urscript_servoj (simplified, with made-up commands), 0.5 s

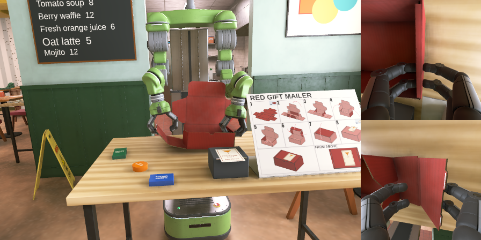R joints 4 -30 88 41 51 -122 128, 464 -185 82, 1 16 -99, 3 -99 -16, 48, tips 18 -32 131, 18 32 131, -18 32 131, -18 -31 131. L joints -4 -10 47 69 59 -132 -33, 486 121 52, 1 -18 -98, -2 98 -18, 5, tips 18 9 129, 18 -12 128, -18 -11 129, -18 10 129. Torso joints 720. Base. Camera 1499 -174 368, -97 6 -22, 7 100 -4
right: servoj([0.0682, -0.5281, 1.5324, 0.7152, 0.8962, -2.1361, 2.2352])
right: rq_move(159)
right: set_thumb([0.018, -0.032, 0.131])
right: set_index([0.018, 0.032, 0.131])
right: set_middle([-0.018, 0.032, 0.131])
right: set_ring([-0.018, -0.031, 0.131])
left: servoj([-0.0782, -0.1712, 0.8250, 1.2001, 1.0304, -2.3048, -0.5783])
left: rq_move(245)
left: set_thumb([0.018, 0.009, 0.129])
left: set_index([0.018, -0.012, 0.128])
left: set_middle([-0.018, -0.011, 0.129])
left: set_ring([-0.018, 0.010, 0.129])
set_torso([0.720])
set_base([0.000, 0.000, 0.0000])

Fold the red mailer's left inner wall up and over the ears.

right: servoj([-0.0286, -0.5533, 1.6670, 0.6677, 0.9560, -2.2243, 2.3954])
right: set_index([0.018, 0.031, 0.131])
right: set_middle([-0.018, 0.031, 0.131])
right: set_ring([-0.018, -0.032, 0.130])
left: servoj([-0.0787, -0.1644, 0.8087, 1.1933, 1.0275, -2.2883, -0.5923])
left: rq_move(255)
left: set_thumb([0.018, -0.001, 0.121])
left: set_index([0.018, 0.006, 0.117])
left: set_middle([-0.018, 0.011, 0.115])
left: set_ring([-0.018, -0.009, 0.116])
set_base([0.000, 0.000, -0.0002])
